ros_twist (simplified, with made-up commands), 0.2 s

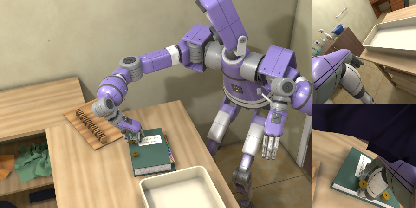R 541 -239 66, 0 0 -100, -57 82 0, 20, tips 15 27 124, 24 61 126, 6 63 126, -10 40 66. L 421 299 205, 0 0 -100, -97 -25 0, 96, tips 15 12 123, 21 -106 124, 4 -106 125, -13 -107 122. Base. Camera 1642 659 1378, -64 -45 -62, -55 83 -4

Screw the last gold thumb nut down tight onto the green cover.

right_twist: {linear: {x: 0.000, y: 0.000, z: 0.000}, angular: {x: 0.00, y: 0.00, z: 0.00}}
right_gripper: {position: 0.002}
right_thumb: {thumb_x: 0.005, thumb_y: 0.069, thumb_z: -0.021}
right_index: {index_x: -0.003, index_y: -0.022, index_z: -0.013}
right_middle: {middle_x: 0.000, middle_y: -0.032, middle_z: -0.011}
right_ring: {ring_x: 0.000, ring_y: 0.000, ring_z: -0.012}
left_twist: {linear: {x: 0.000, y: 0.000, z: 0.000}, angular: {x: 0.00, y: 0.00, z: 0.00}}
left_gripper: {position: 0.096}
left_thumb: {thumb_x: 0.000, thumb_y: 0.000, thumb_z: 0.000}
left_index: {index_x: 0.000, index_y: 0.000, index_z: 0.000}
left_middle: {middle_x: 0.000, middle_y: 0.000, middle_z: 0.000}
left_ring: {ring_x: 0.000, ring_y: 0.000, ring_z: 0.000}
cmd_vel: {linear: {x: 0.000, y: 0.000}, angular: {z: 0.00}}
